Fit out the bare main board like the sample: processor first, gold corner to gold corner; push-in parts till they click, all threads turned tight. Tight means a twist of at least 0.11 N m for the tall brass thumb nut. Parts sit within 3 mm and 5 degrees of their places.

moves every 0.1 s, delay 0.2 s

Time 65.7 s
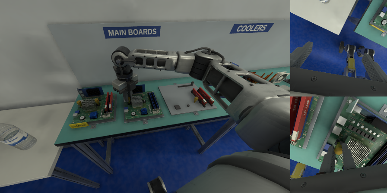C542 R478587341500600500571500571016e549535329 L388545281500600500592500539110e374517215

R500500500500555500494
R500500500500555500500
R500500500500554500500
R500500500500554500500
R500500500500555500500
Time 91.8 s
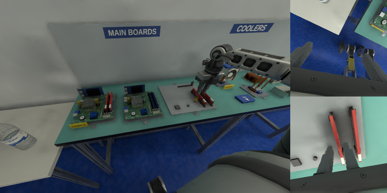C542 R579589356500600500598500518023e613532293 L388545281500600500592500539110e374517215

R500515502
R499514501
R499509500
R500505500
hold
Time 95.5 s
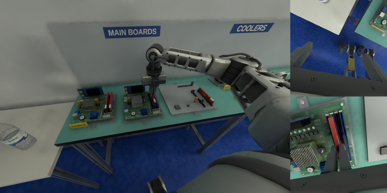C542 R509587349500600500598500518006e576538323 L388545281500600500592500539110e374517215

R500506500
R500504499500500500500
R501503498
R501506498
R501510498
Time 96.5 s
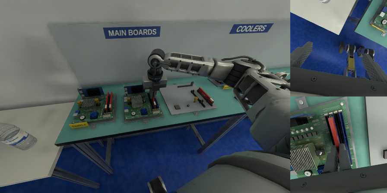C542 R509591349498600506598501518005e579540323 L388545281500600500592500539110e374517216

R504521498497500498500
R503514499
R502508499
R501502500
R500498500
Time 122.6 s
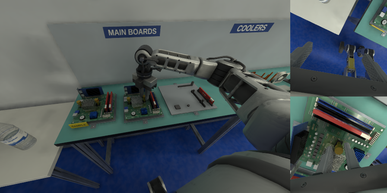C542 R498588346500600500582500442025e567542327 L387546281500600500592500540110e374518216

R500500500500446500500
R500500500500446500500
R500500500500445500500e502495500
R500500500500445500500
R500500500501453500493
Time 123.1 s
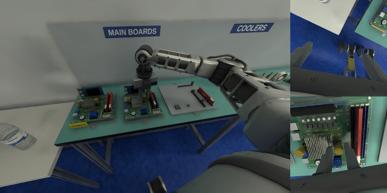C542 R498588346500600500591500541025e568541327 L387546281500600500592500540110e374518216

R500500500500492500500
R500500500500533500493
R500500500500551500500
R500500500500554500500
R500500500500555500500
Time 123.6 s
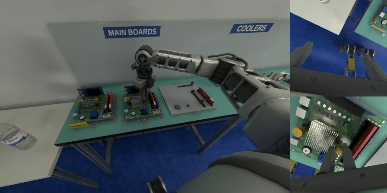C542 R498587345499600500571500570016e568539326 L388545281500600500592500539110e374517215

R500500500500555500494
R500500500500555500500
R500500500500554500500
R500500500500554500500
R500500500500555500500
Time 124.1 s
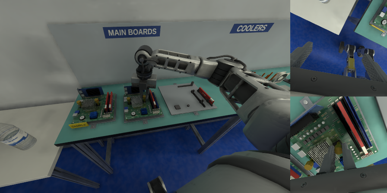C542 R498587345500600501597500474016e567540326 L388545281500600500592500539110e374517215

R500500500500555501500e501499500
R500500500500554501500
R500500500500554500500
R500500500500555500500
R500500500500555500500
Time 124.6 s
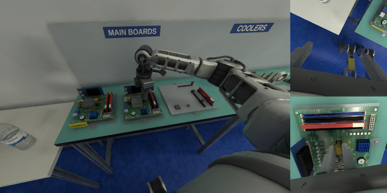C542 R498588345500600500527500404016e567542327 L387546281500600500592500540110e374518216

R500500500500554500500
R500500500500554500500
R500500500500555500500
R500500500500555500500
R500500500500554500500
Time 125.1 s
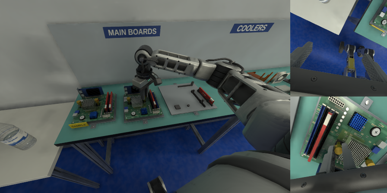C542 R498588345500600500431500428016e567544326 L387546281500600500592500540110e374518216

R500500500500554500500
R500499501500555500500
R500499501500555501500
R500499501500554501500
R500499500500554500500
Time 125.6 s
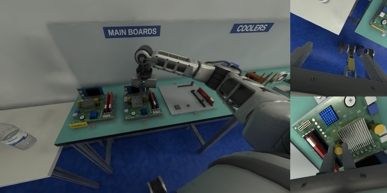C542 R498588345500600500403500524016e566546326 L388546281500600500592500540110e374518216

R500499500500555500500
R500499501500555500500
R500499501500550500500
R500499501500531500500
R500499500500511500500
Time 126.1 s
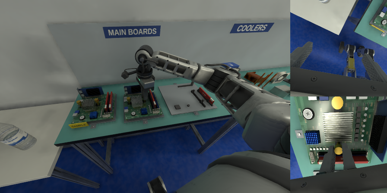C542 R498588345499600500472500596016e566549325 L388546281500600500592500540110e374518216

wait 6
R500498501
hold
hold
R500500500
hold
hold
hold
R500499500500477500510
R500499500500454500509
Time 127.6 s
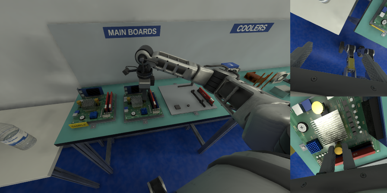C542 R498588345499600500499500600016e566549325 L387546281500600500592500540110e374518216

R500499500500447500500
R500499500500446500500
R500500500500445500500
R500500500500445500500
R500500500501446500500
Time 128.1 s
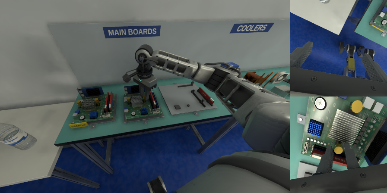C542 R498588346500600499423500564025e566547326 L387546281500600500592500540110e374518216

R500500500501446500500
R500500500500445500500
R500500500500445500500
R500500500500446500500
R500500500500446500500
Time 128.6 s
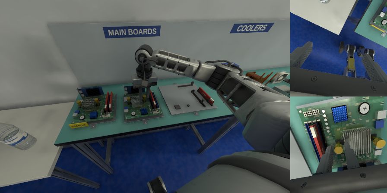C542 R498588346500600500406500466025e567545326 L387546281500600500592500540110e374518216

R500500500500446500500
R500500500500446500500
R500500500500445500500
R500500500500445500500
R500500500500446500500
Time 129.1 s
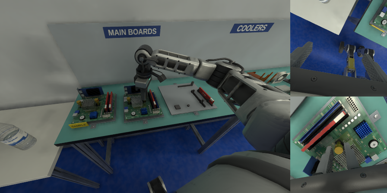C542 R498588346500600500481500402025e567544326 L387546281500600500592500540110e374518216

R500500500500446500500
R500500500500446500500
R500500500500446500500
R500499500500445500500
R500499500500445500500
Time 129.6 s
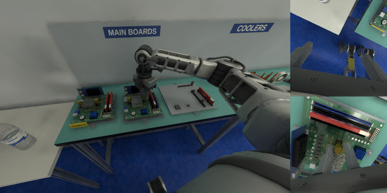C542 R498588346500600500575500434025e567542327 L387546281500600500592500540110e374518216

R500500500500446500500
R500501500500446500500
R500500500500446500500
R500500500500446500500
R500500500500445500500
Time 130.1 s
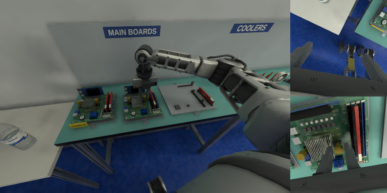C542 R498588346500600500595500531025e567541327 L387546281500600500592500540110e374518216

R500500500500453500493
R500500500500492500500
R500500500500533500493
R500500500500551500500
R500500501500554500500
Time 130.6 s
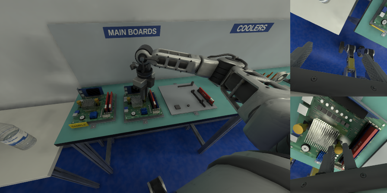C542 R498588345500600500564500577017e568540327 L387546281500600500592500540110e374518216

R500500501500554500500e500500500
R500500501500555500494
R500500501500555500500
R500500501500555500500
R500500500500555500500
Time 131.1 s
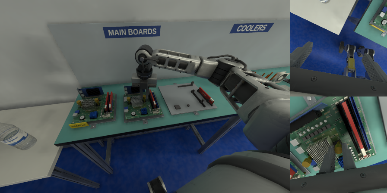C542 R498588346500600500599500484016e568541327 L387546281500600500592500540110e374518216

R500500500500554500500
R500500500500554500500
R500500501500555500500
R500500501500555500500
R500500500500554500500
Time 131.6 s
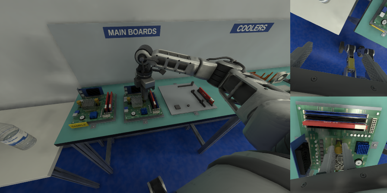C542 R498588345500600500536500407016e567543326 L387546281500600500592500540110e374518216

R500500500500554500500
R500500500499555500500
R500500500499555500500e500500500
R500500500500555500500
R500500500500555500500
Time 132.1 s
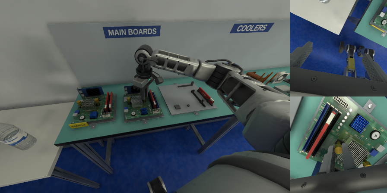C542 R498588345500600499438500421017e567545326 L387546281500600500592500540110e374518216

R500500500500555500500
R500500500500555500500
R500500500500555500500
R500500500500555500500
R500500500500556500500
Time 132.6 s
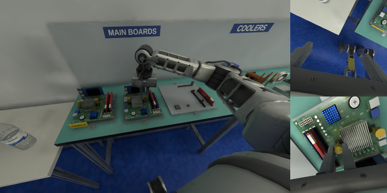C542 R498588346500600500401500513017e567546326 L387546281500600500592500540110e374518216

R499500500500555500500
R499500500500555500500
R500500501500555500500
R500500501500551500500
R500500501500533500500
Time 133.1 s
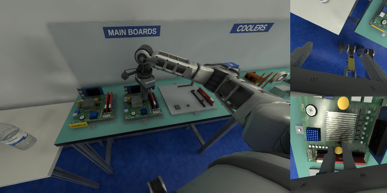C542 R498588345500600500461500592016e566548326 L387546281500600500592500540110e374518216

hold
hold
hold
R500500501500500501510
hold
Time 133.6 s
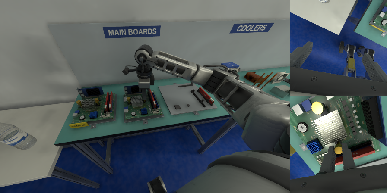C542 R498588346500600500500500600016e565550325 L387546281500600500592500540110e374518216

hold
R500500499
R500495499500499499500
R500487500500497499500
R505483501500489500500e506485502
R513484502500476500500e516481500
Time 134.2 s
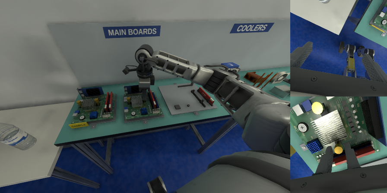C542 R498587345500600500499500600026e565549325 L388546281500600500592500540110e374518216

R518489503500467500500e517486498
R518495503500463500500e517493496
R519499503500462500500
R521500503500461500500
R524501503500461500500
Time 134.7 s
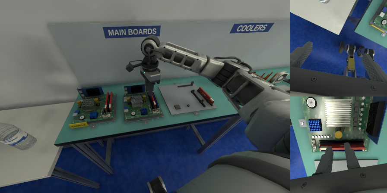C542 R505580347500600500454500589026e572542325 L387546281500600500592500540110e374518216

R526502503500461500500
R527502504500461500500
R527502504500462500500
R527502504500462500500
R527502504500461500500
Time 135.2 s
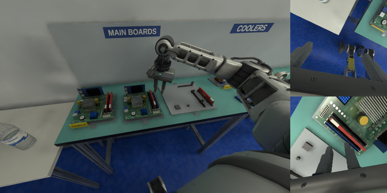C542 R518581349499600500406500534026e583541321 L387546281500600500592500540110e374518216

R526502504500461500500
R526502504500461500500
R527502504500461500500
R527502504500461500500
R527502504501461500497
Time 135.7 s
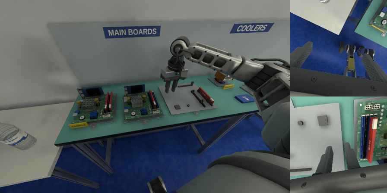C542 R533582351500600499407499462026e594540314 L387546281500600500592500540110e374518216

R527502504501461500500
R527502504500461499500
R527502504500461499500
R526502504500461500500
R526502504500461500500
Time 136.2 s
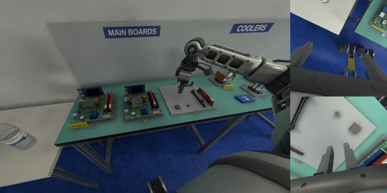C542 R548583353500600500458500409023e603538307 L387546281500600500592500540110e374518216

R527502504500461500500
R527502504500461500500
R527502504500461500500
R527502504500461500500
R527502504500461500500
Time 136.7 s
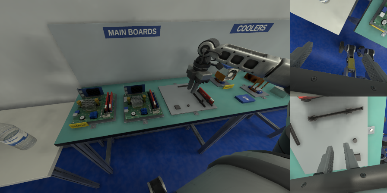C542 R563584355500600500530500405023e609536300 L388546281500600500592500540110e374518216

R526502504500461500500
R525502503500461500500
R523502503500461500500
R520503503500461500500
R518503503501462500500
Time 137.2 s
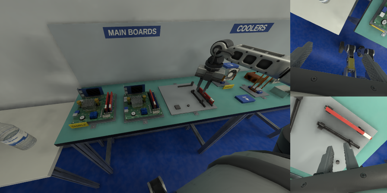C542 R578585357500600500587500450023e613534294 L387546281500600500592500540110e374518216

R517505503501467500500
R516508502500475499500
R512508501500484499500
R505504501500493500500
hold
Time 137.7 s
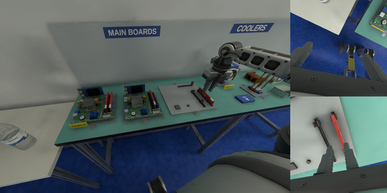C542 R588588359500600500599500512023e614533292 L388546281500600500592500540110e374518216

hold
hold
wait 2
R499501500
hold
hold
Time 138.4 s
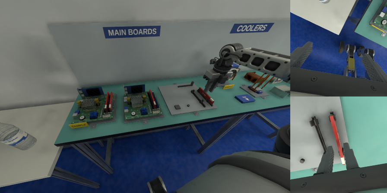C542 R589589359500600500598500518023e614533291 L387546281500600500592500540110e374518216

hold
R501509501
R501516501
R501515501
R500509500
R500504500
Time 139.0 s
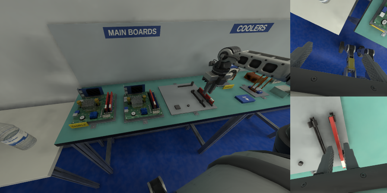C542 R589593359500600500598500518023e614533292 L388546281500600500592500540110e374518216

R500501500
hold
R500500500500500500477
hold
hold
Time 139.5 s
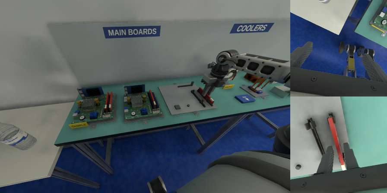C542 R589595359500600500598500518023e614534292 L387546281500600500592500540110e374518216

hold
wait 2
R500493500
R500485500
R497481499
R491482498
